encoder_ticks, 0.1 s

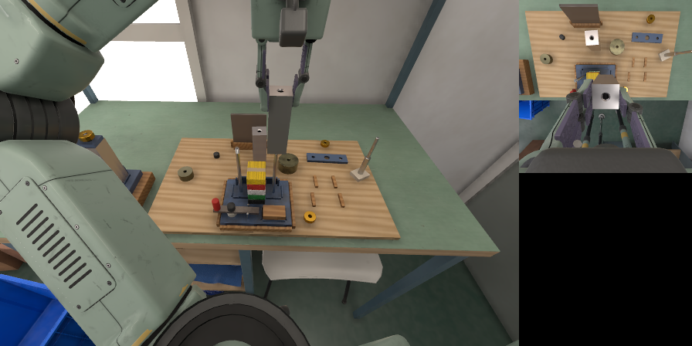R joints -37 119 45 105 -125 -115 -68, 537 -155 288, 16 -6 -98, -33 -94 0, 36. Torso joints 605. Base. Head -17 47. Camera 232 -24 454, 65 -20 -73, -30 -95 0
1623,3397,2558,3246,629,740,1274,36,605,0,0,2048,1850,2580

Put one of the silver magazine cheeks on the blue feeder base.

1619,3385,2560,3266,636,752,1267,1,605,0,0,2048,1850,2580
